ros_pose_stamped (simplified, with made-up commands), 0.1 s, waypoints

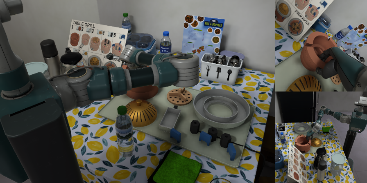R 320 -543 141, 0 0 -100, 62 -79 0, 23, tips 16 28 124, 24 66 125, 7 66 124, -10 40 61, -21 39 55. Base. Camera -547 21 845, 66 -44 -60, -58 -82 -4
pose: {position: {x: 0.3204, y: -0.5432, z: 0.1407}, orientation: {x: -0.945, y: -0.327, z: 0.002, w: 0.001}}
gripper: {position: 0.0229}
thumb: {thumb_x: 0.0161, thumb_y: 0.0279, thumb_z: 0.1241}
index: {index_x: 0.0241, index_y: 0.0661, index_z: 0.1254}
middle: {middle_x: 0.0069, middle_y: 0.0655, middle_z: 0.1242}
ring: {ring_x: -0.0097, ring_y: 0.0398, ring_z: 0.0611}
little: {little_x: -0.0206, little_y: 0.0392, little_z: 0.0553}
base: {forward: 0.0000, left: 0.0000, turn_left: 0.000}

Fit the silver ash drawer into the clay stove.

pose: {position: {x: 0.3131, y: -0.5478, z: 0.1410}, orientation: {x: -0.939, y: -0.344, z: 0.002, w: 0.001}}
gripper: {position: 0.0083}
thumb: {thumb_x: 0.0183, thumb_y: 0.0578, thumb_z: 0.1122}
index: {index_x: 0.0218, index_y: 0.0497, index_z: 0.1203}
middle: {middle_x: 0.0059, middle_y: 0.0530, middle_z: 0.1190}
ring: {ring_x: -0.0098, ring_y: 0.0399, ring_z: 0.0592}
little: {little_x: -0.0200, little_y: 0.0391, little_z: 0.0546}
base: {forward: 0.0000, left: 0.0000, turn_left: -0.001}
